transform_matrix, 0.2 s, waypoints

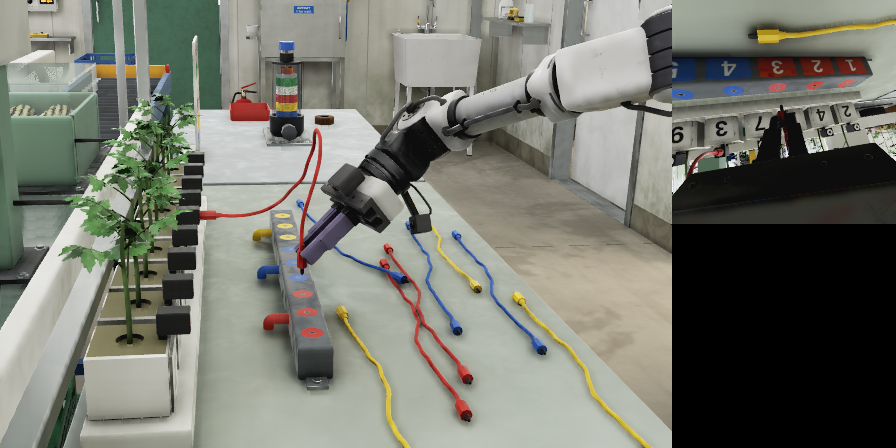R 835 -126 97, 77 8 -63, -10 99 0, 10. Base. Camera 1168 811 432, -35 -89 -29, -93 36 2
matrix: -0.631 -0.104 0.769 0.835 -0.063 0.995 0.082 -0.126 -0.773 0.003 -0.634 0.097; gripper: 0.010
base: 0.000 0.000 0.000

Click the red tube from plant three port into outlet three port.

matrix: -0.632 -0.105 0.768 0.835 -0.066 0.994 0.081 -0.127 -0.772 0.001 -0.636 0.093; gripper: 0.000
